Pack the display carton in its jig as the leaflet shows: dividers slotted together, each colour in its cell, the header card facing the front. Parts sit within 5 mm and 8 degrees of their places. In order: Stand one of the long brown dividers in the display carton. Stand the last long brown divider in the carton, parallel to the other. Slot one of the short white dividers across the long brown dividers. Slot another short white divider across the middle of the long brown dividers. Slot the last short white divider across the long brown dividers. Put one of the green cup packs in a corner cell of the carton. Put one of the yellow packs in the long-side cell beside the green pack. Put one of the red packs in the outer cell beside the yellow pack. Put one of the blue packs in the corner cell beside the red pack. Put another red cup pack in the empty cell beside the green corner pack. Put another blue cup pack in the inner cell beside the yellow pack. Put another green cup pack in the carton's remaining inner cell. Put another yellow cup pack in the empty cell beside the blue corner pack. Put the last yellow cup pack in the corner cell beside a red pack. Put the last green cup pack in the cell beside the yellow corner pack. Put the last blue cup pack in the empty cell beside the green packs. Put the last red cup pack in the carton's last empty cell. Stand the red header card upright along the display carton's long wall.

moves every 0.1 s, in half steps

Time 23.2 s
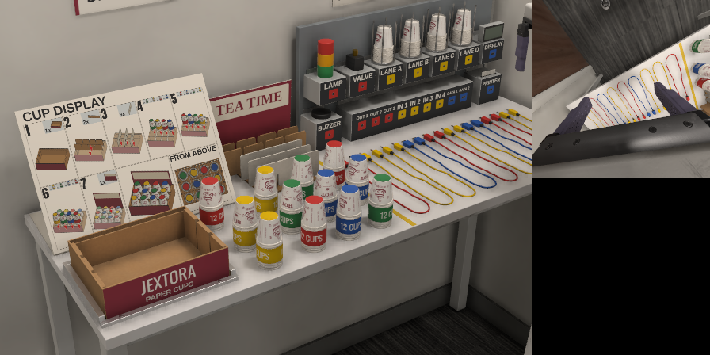C528 R645640630501600499403500476110e709606572

hold
B500502500
B502506500
B503513500
B505520500
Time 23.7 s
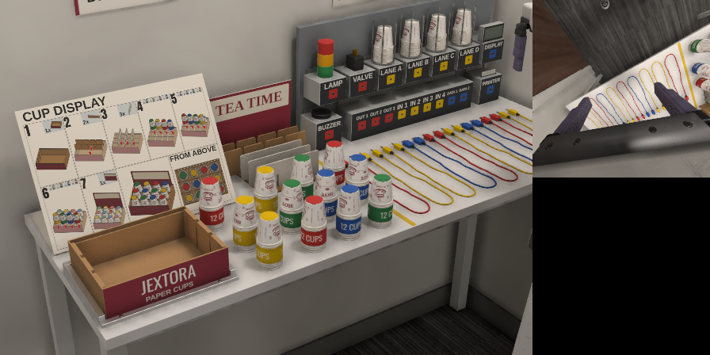C528 R643640630500600499403500476110e707606572

B507526500
B509531500
B510536500
B510540500
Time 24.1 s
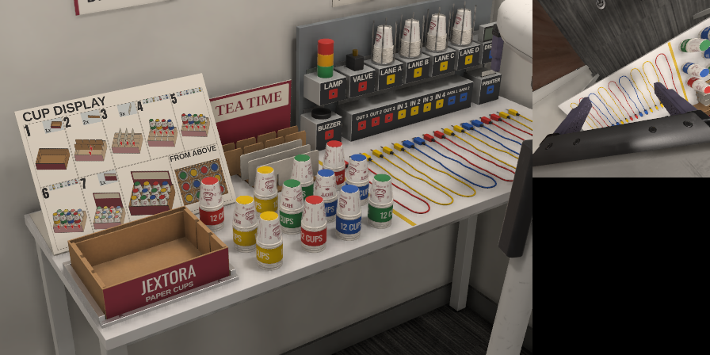C528 R631641630500600499403500476110e694606572

B511543500
B511544500
B511545500
B511544500
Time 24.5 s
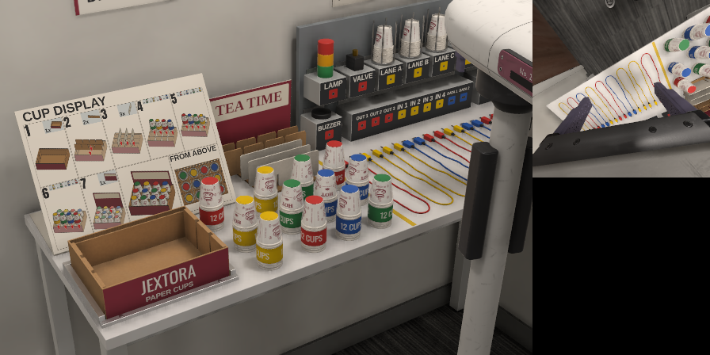C528 R612641630501600499403500476110e676606572

B511543500
B511540500
B510536500
B508531500
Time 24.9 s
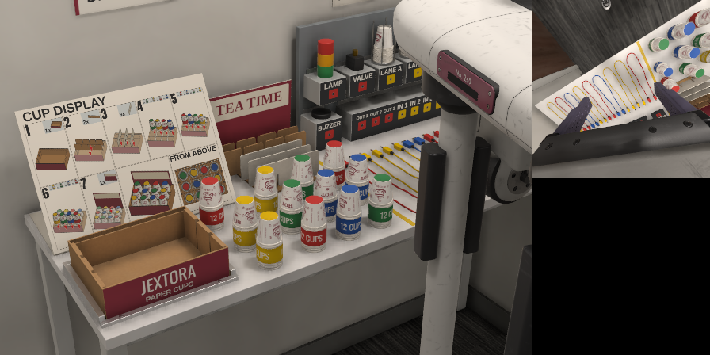C528 R595640631501600499403500476110e659606573

B506526500
B505520500
B504514500
B502507500
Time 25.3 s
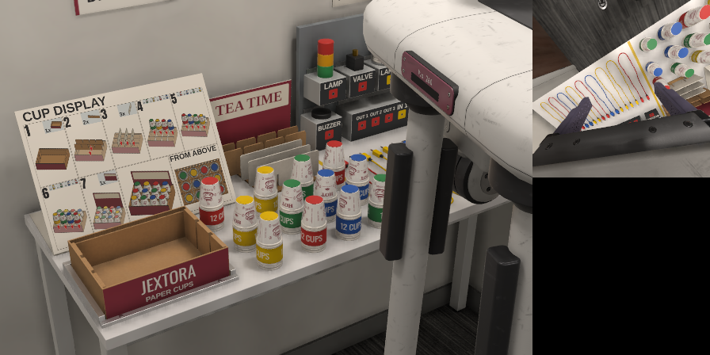C528 R586640631501600499403501476110e650606573

hold
hold
hold
hold
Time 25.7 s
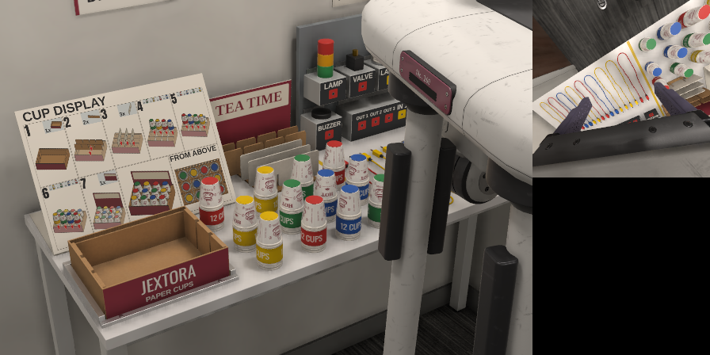C528 R586640630501600499403500476110e650606572

R486504510500506500500
R468506522500512500500
R443512538500522500500
R424518551500532500500
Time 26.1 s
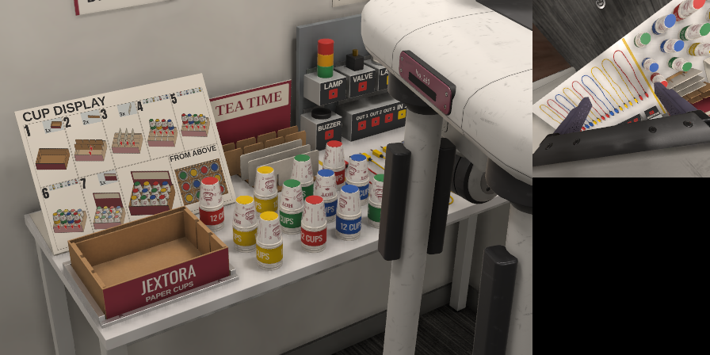C528 R580642635501600499401500484110e646605577

R410522561500538500500
R404522564500538500500e421504576
R402524564500538502500e420520579
R402526562500540502500e416520571
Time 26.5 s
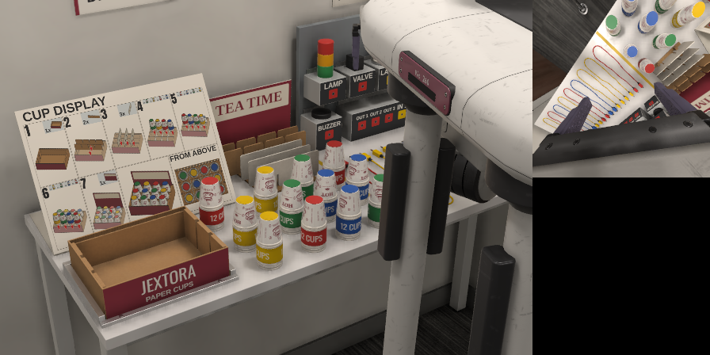C528 R562646647500600499400501510110e630605592

R402530562500540500500
R402530562502540500500
R401532560502538501500
R401534560502538501500
